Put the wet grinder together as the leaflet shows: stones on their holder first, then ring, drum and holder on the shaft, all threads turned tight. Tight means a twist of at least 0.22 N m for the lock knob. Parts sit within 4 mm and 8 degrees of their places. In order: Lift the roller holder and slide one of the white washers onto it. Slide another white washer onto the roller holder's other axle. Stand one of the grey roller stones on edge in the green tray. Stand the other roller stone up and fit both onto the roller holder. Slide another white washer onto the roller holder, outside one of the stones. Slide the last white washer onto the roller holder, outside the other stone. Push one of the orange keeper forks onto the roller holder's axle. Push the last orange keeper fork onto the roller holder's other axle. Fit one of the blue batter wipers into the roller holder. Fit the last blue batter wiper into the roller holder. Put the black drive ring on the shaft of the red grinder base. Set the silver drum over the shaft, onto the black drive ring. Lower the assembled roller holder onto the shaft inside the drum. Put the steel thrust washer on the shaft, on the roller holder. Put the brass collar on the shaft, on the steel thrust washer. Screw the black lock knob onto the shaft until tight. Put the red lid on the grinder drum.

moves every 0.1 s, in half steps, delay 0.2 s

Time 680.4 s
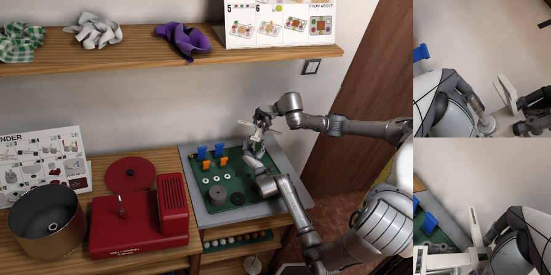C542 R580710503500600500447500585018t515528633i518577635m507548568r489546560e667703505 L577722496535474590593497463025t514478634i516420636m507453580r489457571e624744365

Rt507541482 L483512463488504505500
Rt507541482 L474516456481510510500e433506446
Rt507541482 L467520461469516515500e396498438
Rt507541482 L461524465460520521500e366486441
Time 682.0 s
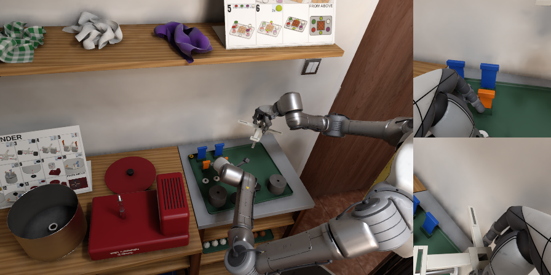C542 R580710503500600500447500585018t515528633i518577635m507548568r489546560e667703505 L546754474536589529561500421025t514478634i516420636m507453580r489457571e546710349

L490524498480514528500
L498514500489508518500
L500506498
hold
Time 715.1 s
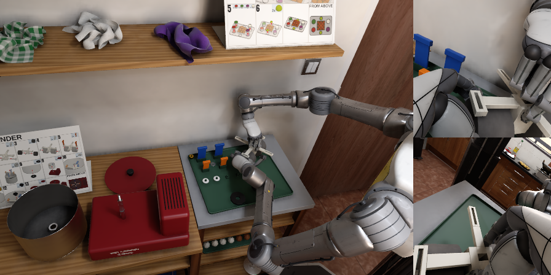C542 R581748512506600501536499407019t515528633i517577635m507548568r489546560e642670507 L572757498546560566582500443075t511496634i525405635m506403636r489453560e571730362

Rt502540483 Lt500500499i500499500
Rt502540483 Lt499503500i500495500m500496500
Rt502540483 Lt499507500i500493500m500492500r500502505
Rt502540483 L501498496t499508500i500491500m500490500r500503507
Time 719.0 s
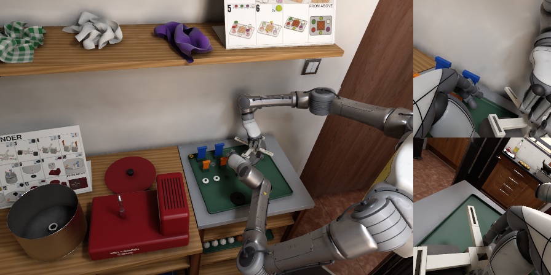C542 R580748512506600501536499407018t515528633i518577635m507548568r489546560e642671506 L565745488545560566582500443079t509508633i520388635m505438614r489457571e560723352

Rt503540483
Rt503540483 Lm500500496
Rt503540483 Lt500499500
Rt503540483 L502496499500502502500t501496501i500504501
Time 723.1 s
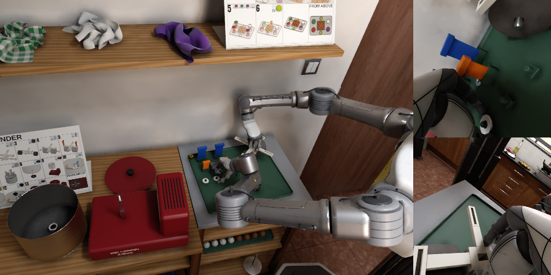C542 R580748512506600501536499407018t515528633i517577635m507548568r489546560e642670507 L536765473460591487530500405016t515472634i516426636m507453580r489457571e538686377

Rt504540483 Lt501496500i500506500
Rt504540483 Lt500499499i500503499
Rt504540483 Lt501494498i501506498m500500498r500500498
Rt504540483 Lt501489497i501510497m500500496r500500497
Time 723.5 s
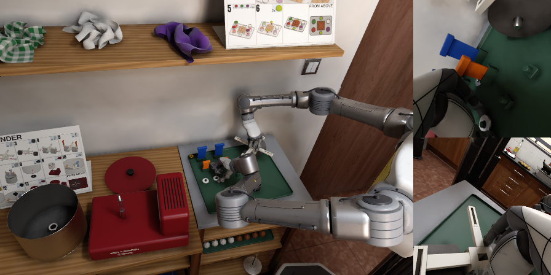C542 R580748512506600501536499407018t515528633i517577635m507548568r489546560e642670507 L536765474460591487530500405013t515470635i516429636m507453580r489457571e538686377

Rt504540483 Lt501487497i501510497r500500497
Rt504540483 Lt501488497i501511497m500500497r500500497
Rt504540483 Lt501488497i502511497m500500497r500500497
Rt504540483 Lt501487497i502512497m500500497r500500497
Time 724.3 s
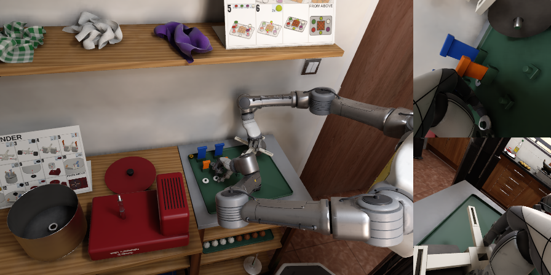C542 R580748512506600501536499407018t515528633i517577635m507548568r489546560e642670506 L536765474460591487530500405010t516468634i517431635m507452572r489456563e538686377

Rt504540483 L502490500t501486496m500500497r500499498e498490508
Rt504540482 L500482500t501487496m500499497
Rt504540483 L502478499501498494500t500497499i500506498m500499499r500499500
Rt504540483 L505468497506492485500t498504501i499500500m500500502r500500502
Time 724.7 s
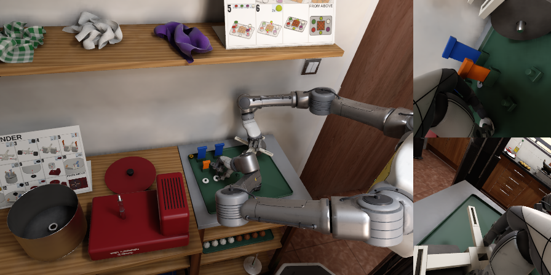C542 R580748512506600501536499407018t515528633i517577635m507548568r489546560e642670507 L537763474460591487530500405000t517459631i518436634m507452569r489455561e537684378

Rt504540483 L508464500511486474500t498504502i499498501m500501504r500500503
Rt504540482 L512468501513484466500t498508503i498491503m500501512r500502510
Rt504540482 L508482500508490477500t499503502i499497502
Rt504540483 Lt500500502i500499502
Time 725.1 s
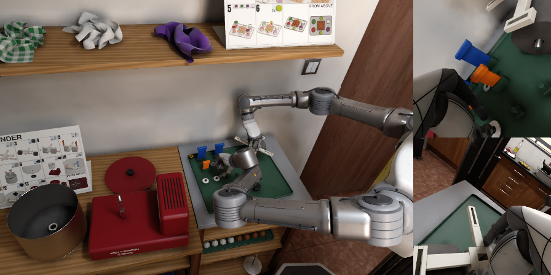C542 R580748512506600501536499407018t515528633i517577635m507548568r489546560e642670507 L539756475479597491539500408004t516464633i517434635m507453576r489456568e535682374

Rt504540483 Lt500496500i500504500
Rt504540483 L502498499t501495500i501505500
Rt504540482 Lt501495500i500505500
Rt504540482 Li501505500
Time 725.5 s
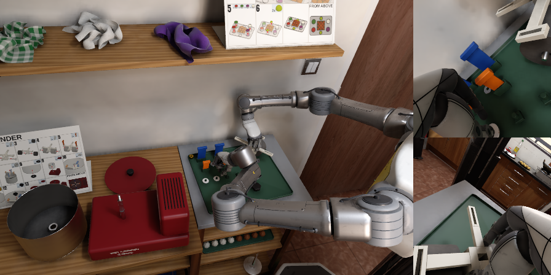C542 R580748512506600501536499407018t515528633i517577635m507548568r489546560e642670507 L539756475480598491539500408000t517461634i517437636m507453581r489456571e534682373

Rt504540482 Lt500496500i500505500
Rt504540483 Lt500502500i500499500
Rt504540483 L501498496t499506500i499494500
Rt504540483 L500496494501504502500t499510500i499490500
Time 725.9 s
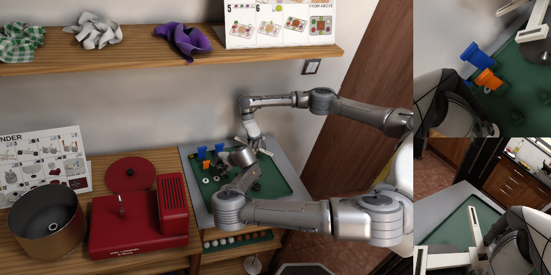C542 R580748512506600501536499407018t515528633i517577635m507548568r489546560e642670507 L539756475480598491539500408000t517458634i517441636m507453581r489456571e534682373

Rt504540482 L496498491501506504500t498511500i499488500
Rt504540482 L493500488500508508500t498512500i499488500
Rt504540482 L492502490497508512500t498512500i499488500
Rt504540483 L491506494494508515500i500492500
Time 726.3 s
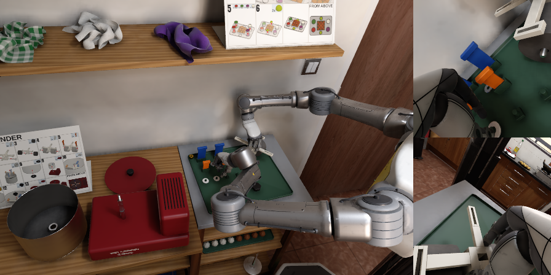C542 R580748512506600501536499407018t515528633i517577635m507548568r489546560e642670507 L538756473475597492535501406016t515472634i516427636m507453581r489456571e534682371

Rt504540483 L494508500493506519500
Rt504540482 L496512501491504518500
Rt504540482 L500508502492504515500
Rt504540482 L501506502495502511500
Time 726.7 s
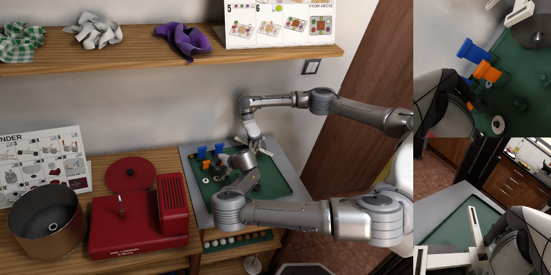C542 R580748512506600501536499407018t515528633i517577635m507548568r489546560e642670507 L535759473463592488531500405025t514478634i517421636m507453581r489456571e535682374

Rt504540482
Rt504540482 L502498499500500502500
Rt504540482 L502498499
Rt504540482
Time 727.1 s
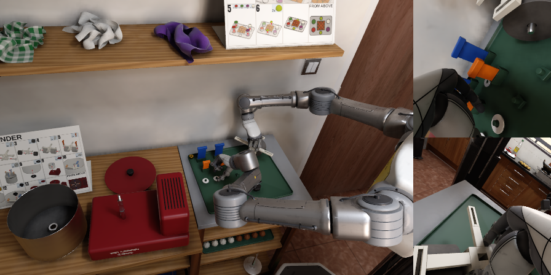C542 R580748512506600501536499407018t515528633i517577635m507548568r489546560e642670507 L535759473460591487530500405025t514478634i517421636m507453581r489456571e536683376

Rt504540482
Rt504540482 L502502499
Rt504540482 L502508499
Rt504540482 L504518499500500502500
Rt504540482 L504524499t501496500i500502500
Rt504540482 L504522499t501493500i500505500
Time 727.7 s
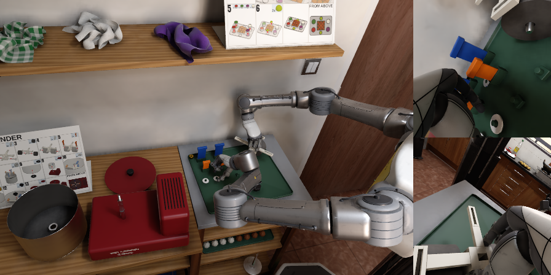C542 R580748512506600501536499407018t515528633i517577635m507548568r489546560e642670507 L536761473460590487530499405025t514478634i517421636m507453581r489456571e537684376

Rt504540482 L504514499i500506500e506508508
Rt504540482 L502506499t501495500i500506500e502500507
Rt504540482 Lt501495500i500506500
Rt504540482 Li500506500
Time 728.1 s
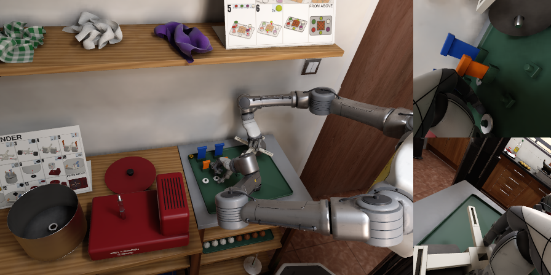C542 R580748512506600501536499407018t515528633i517577635m507548568r489546560e642670507 L536765473459590487530499405017t515472634i517425636m507453581r489456571e538686377

Rt504540482 Lt500500499i500503499
Rt504540482 Lt500493498i501509498m500500498r500500499
Rt504540482 Lt501485495i502515495m500500496r500500497
Rt504540482 Lt501487497i501511497
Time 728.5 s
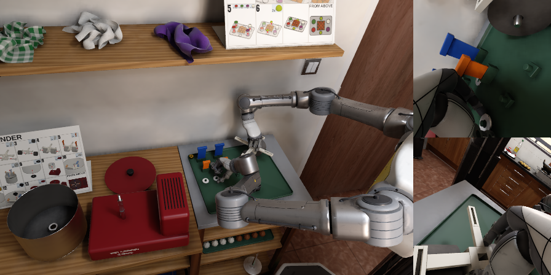C542 R580748512506600501536499407018t515528633i517577635m507548568r489546560e642671507 L536765473459590487530500405014t515471634i516428636m507453581r489456571e538686377

Rt504540482 Lt501491498i501508498m500500497r500500497
Rt504540482 Lt500491498i501507498m500500497r500500497
Rt504540482 Lt500491498m500500497r500500497
Rt504540482 Lt500491498m500500497r500500497
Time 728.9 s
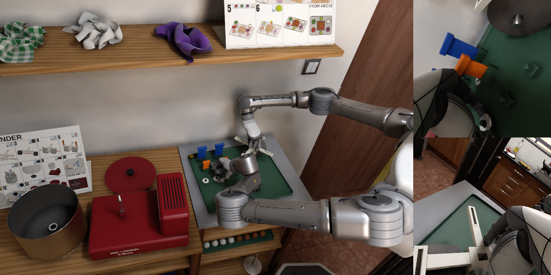C542 R580748512506600501536499407018t515528633i517577635m507548568r489546560e642670507 L536765473459590487530499405012t515470634i516430635m507452576r489456567e538686377

Rt504540482 Lt500491498m500500497r500499497
Rt504540482 L502494499
Rt504540482 L502490499t500491498m500500497r500499497
Rt504540482 L500484498t500491498m500500497r500499497
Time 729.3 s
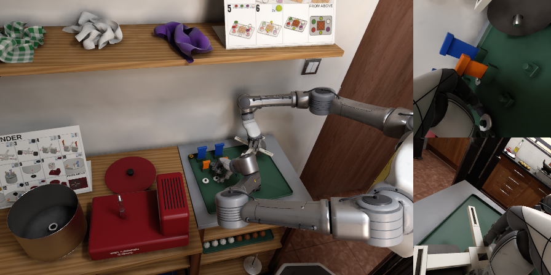C542 R580748512506600501536499407018t515528633i517577635m507548568r489546560e642670507 L536765473459590487530499405012t515469634i517429635m507452572r489456564e537686377

Rt504540482 L500478498501498496500t500491498m500500497
Rt504540482 L504470501505494487500t500491498m500499498r500499499
Rt504540482 L506464501508490477500t500491498m500499498r500499499
Rt504540482 L510466502513484466500t500491498
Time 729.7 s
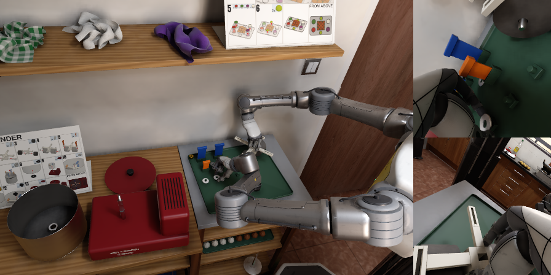C542 R580748512506600501536499407018t515528633i517577635m507548568r489546560e642670507 L536762473461591487531500405012t515469634i517429635m507452569r489455561e536684376

Rt504540482 L516470502517478457500t500491498e490496473
Rt504540482 L522478504520476454500t500491498e494506467
Rt504540482 L525484506524476453500t500491498e500520467
Rt504540482 L529494507527476451500t500491498e506534462
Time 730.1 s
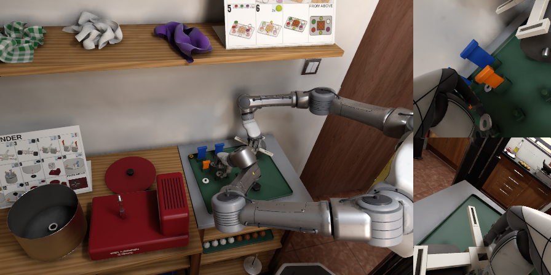C542 R580748512506600501536499407018t515528633i517577635m507548568r489546560e642670507 L540755475493600496545499411013t515469634i517429635m507451567r489454560e534683370

Rt504540482 L531498506528476454500t500489497i501510497e512546460
Rt504540482 L531502506532476455500t501487497i502512497e522560456
Rt504540482 L533504508534476457500t501485496i502514496e530572454
Rt504540482 L535508509536476457500t501483495i503515496e544584458
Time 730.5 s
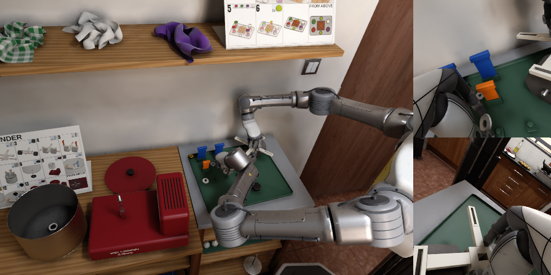C542 R580748512506600501536499407018t515528633i517577635m507548568r489546560e642670507 L547754477523596515558498419013t515469634i516430635m507451567r489454560e536692360

Rt504540482 L539510510537476460500t501482495i502517495e558596459
Rt504540482 L542514513540476463500t501481494i502518494e579606465
Rt504540482 L543516517540476463500t501481494i502518494e600614472
Rt504540482 L540516521539476467500t499493498i501507498e616612484
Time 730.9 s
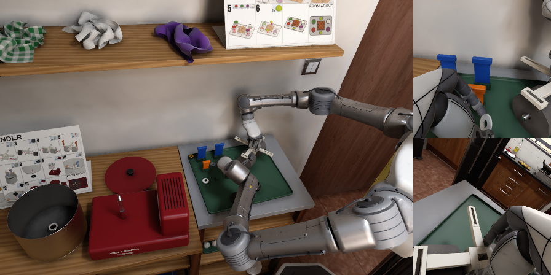C542 R580748512506600501536499407018t515528633i517577635m507548568r489546560e642670507 L557756481547575547573498431000t518456631i518443631m507451567r489454560e548711351

Rt504540482 L538518522538478473500t498512504i498488504m499502510r500502508e624602499
Rt504540482 L525514515525486484500t498508504i498492504m499502513r500503511e587564506
Rt504540482 L513506505t499505503i499495503r500502510e538526506
Rt504540482 Li500501501m500499505e509508506
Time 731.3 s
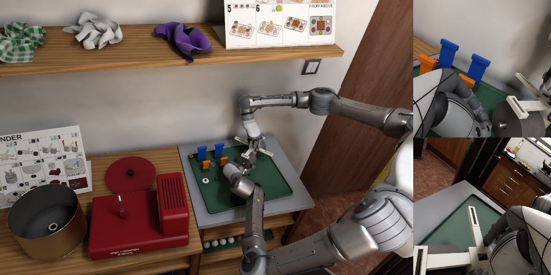C542 R580748512506600501536499407018t515528633i517577635m507548568r489546560e642670506 L563758486552550569581497442001t517462633i517435634m507454575r489456567e569730349

Rt504540482 Lt501496500i501504500
Rt504540482 Lt501496500i501504500
Rt504540482 Lt500496500i500504500
Rt504540482 Lt501496500i500504500
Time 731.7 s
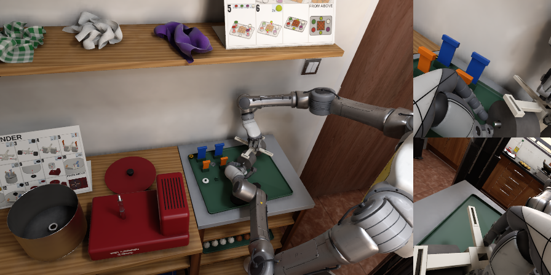C542 R580748512506600501536499407018t515528633i517577635m507548568r489546560e642671506 L564758487551549570581498442000t517461634i517437635m507453580r489456571e570731349

Rt504540482 L500498498t501496500i500504500
Rt504540482 L500494498t501496500i501505500
Rt504540482 L500486498t500495498i501506498m500500499r500500499
Rt504540482 L502474499t501486495i502514494m500500497r500500497
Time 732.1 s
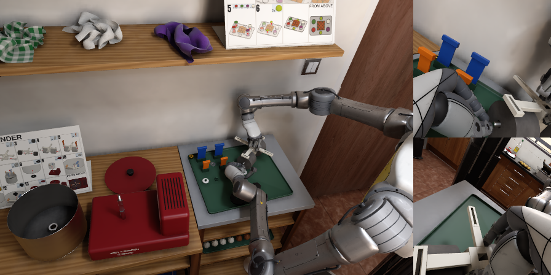C542 R580748512506600501536499407018t515528633i517577635m507548568r489546560e642671506 L564758487551550570582498442000t517456634i518442636m507453580r489456571e570731349

Rt504540482 L502462499t501487496i502514495m500500496
Rt503540482 L502450499t501495499i501505499r500500497
Rt503540482 L502444499t501497499i501504499m500500497r500500497
Rt503540482 L500444498m500500497r500500497
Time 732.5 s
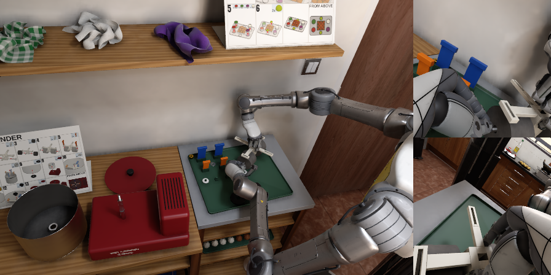C542 R580748512506600501536499407018t515528633i517577635m507548568r489546560e642671506 L564752486551550570582498442000t518455634i518443636m507453577r489456569e567729348

Rt503540482 L502448499m500500497r500499497
Rt503540482 L502458499e474478506
Rt503540482 L502472500r500499500e478482505
Rt503540482 L500484498e488490505
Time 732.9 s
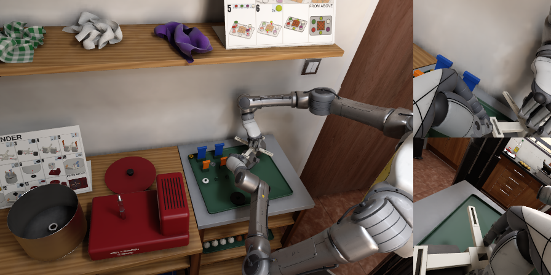C542 R580748512506600501536499407018t515528633i517577635m507548568r489546560e642671506 L564740486551550570582498442000t517456634i518443636m507453573r489456565e563726348

Rt503540482 L502492499i501504499
Rt503540482
Rt503540482
Rt503540482 Li500504499
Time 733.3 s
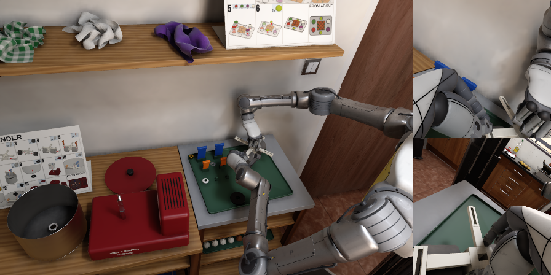C542 R580748512506600501536499407018t515528633i517577635m507548568r489546560e642671506 L564738486551550570582498442000t518456634i519443636m507453573r489455565e562725348

Rt503540482 Lt500499499i499499500m500500501
Rt503540482 Lt498512502i498484503m500500502
Rt503540482 Lt495530503i498464502m500500504r500501502
Rt503540482 Lt492548500i498449499m500500505r500501504
Rt503540482 Li500462497m500500505r500501505
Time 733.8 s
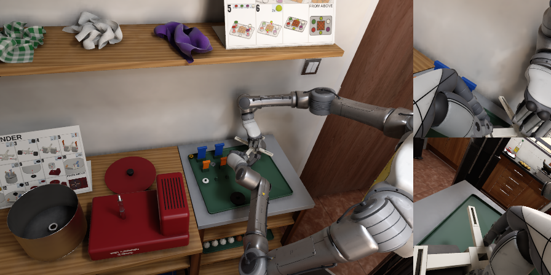C542 R580748512506600501536499407018t515528633i517577635m507548568r489546560e642671506 L564738486551550570581498442010t515467636i517429639m507453575r489455566e562725348

Rt503540482 Lt496526496i500478496m500500502r500501504
Rt503540482 Lt498512497i500489497m500500502
Rt503540482 Lm500500501r500500501
Rt503540482
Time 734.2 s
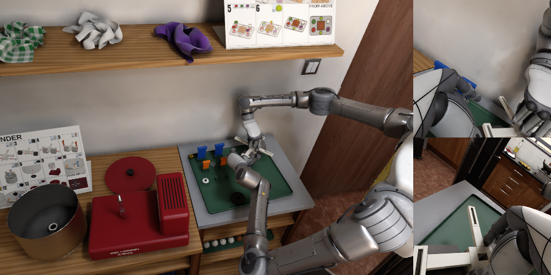C542 R580748512506600501536499407018t515528633i517577635m507548568r489546560e642671506 L564738486551550570581498442068t509507634i516392635m507453579r489457571e562725348

Rt503540482
Rt503540482
Rt503540482 Lt500499500
Rt503540482
Rt503540482
Rt503540482
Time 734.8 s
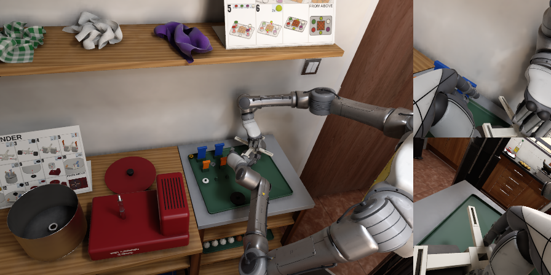C542 R580748512506600501536499407018t515528633i517577635m507548568r489546560e642671506 L564738486551550570581498442074t509510633i516387634m507453580r489457571e562725348

Rt503540482
Rt503540482
Rt503540482 Lt500499500i500501500
Rt503540482 L500498498498502501500t501493501i500504501
Rt503540482 L500496494493504504500t501490501i500507501
Rt503540482 L493496486487510509500t502489501i500509501
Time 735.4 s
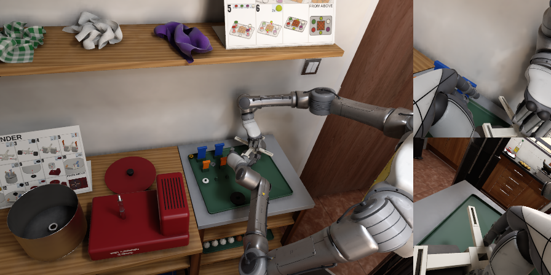C542 R580748512506600501536499407018t515528633i517577635m507548568r489546560e642671506 L564738486552551569581498441068t509506634i516390635m507453580r489457571e561724348

Rt503540482 L487498478482514514500t502489500i500510500
Rt503540482 L481502470477518519500t502489500i500510500
Rt503540482 L476506465474520520500t502489500i500510500
Rt503540482 L468508465474522522500t502490500i500511500
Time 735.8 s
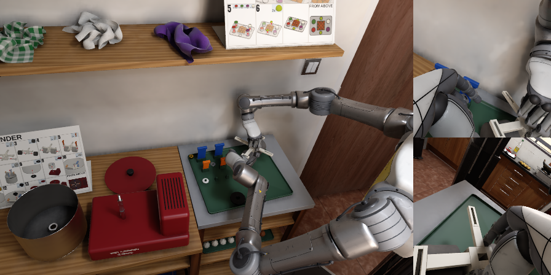C542 R580748512506600501536499407018t515528633i517577635m507548568r489546560e642671506 L561739482552563558576498435050t511493634i516402635m507453580r489457571e550714347

Rt503540482 L463512466475522525500t502490500i500511500
Rt503540482 L460512469476522529500t501491500i500511500
Rt503540482 L459514473476520529500t499500500i500502500
Rt503540482 L460514477478518531500t500494499i501508499m500500498r500500498e465432522
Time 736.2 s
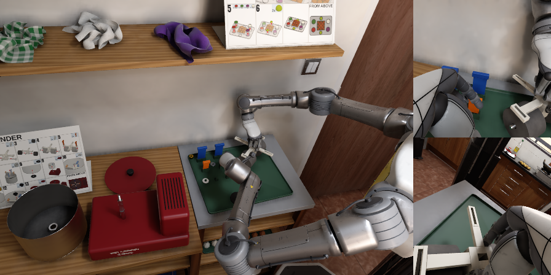C542 R580748512506600501536499407018t515528633i517577635m507548568r489546560e642671506 L552743473544583535564498423029t514480634i516417635m507453580r489457571e537697347

Rt503540482 L459514481479518534500t500502500i500502500m500500499r499500500
Rt503540482 L460514486479518534500t500498500i500503500m500500501r500500501
Rt503540482 L461514490479516534500t500498500i500504500m500500501r500500501
Rt503540482 L462516494478514536500t501488498i501512498m500500497r500500497
